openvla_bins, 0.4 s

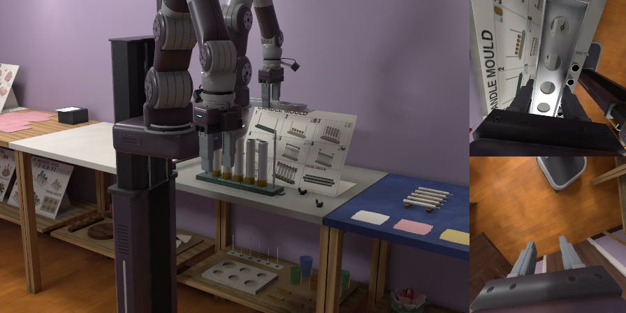R -36 14 1223, -2 96 27, 76 -16 63, 47. L 128 -192 2043, -1 97 26, -57 21 -79, 54. Base. Camera 649, 1 -97 -26

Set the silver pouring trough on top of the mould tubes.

128 128 128 128 128 128 127 63 154 118 128 128 128 118 128 128 128
